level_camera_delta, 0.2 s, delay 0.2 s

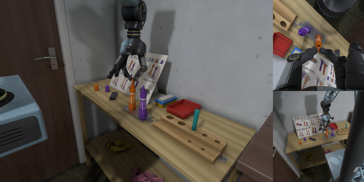R -15 195 695, -2 100 0, -97 -2 24, 3, tips 0 -15 175, 30 107 171, 0 11 177, -30 94 176. Camera 1179, 0 36 93, 100 -1 0

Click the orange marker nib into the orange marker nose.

R500511500500500500497t500521490i500502500m500468482r500500500
